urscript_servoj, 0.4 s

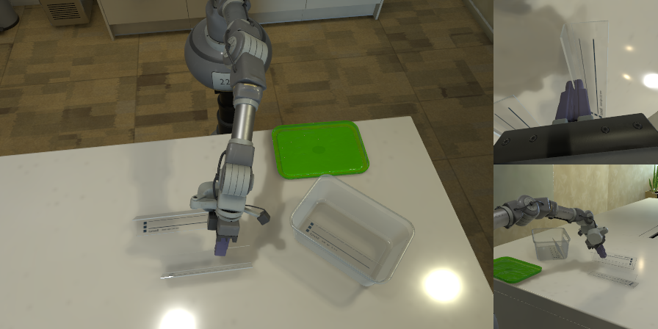R joints -7 80 -37 35 27 45 84, 808 -96 58, 40 -25 -88, 91 1 41, 1. Torso joints 313. Camera 1148 -66 993, -53 6 -84, 12 99 0
servoj([-0.1184, 1.3940, -0.6436, 0.6194, 0.4777, 0.7876, 1.4580])
rq_move(251)
set_torso([0.313])

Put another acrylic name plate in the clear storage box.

servoj([-0.1321, 1.2689, -0.6548, 0.6376, 0.4498, 0.8862, 1.4266])
rq_move(255)
